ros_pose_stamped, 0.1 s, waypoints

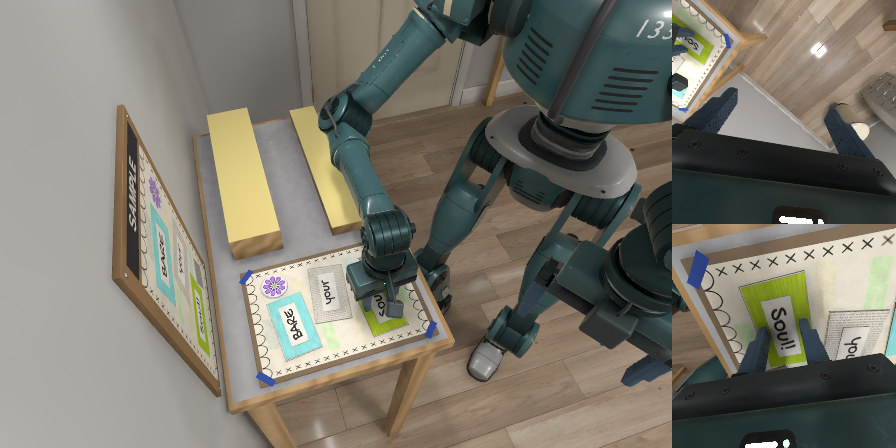R 441 -85 18, 0 0 -100, 89 -46 0, 38. L 440 180 268, 0 0 -100, 0 100 0, 110. Base. Camera 752 110 728, -44 -42 -80, -67 74 -2
right_pose: {position: {x: 0.4410, y: -0.0851, z: 0.0180}, orientation: {x: -0.855, y: -0.518, z: -0.001, w: 0.002}}
right_gripper: {position: 0.0380}
left_pose: {position: {x: 0.4403, y: 0.1798, z: 0.2676}, orientation: {x: -0.001, y: 1.000, z: 0.000, w: 0.000}}
left_gripper: {position: 0.1100}
base: {forward: 0.0000, left: 0.0000, turn_left: 0.000}

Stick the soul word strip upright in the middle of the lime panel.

right_pose: {position: {x: 0.4410, y: -0.0852, z: 0.0230}, orientation: {x: -0.855, y: -0.519, z: -0.001, w: 0.003}}
right_gripper: {position: 0.0378}
base: {forward: -0.0013, left: -0.0002, turn_left: -0.001}
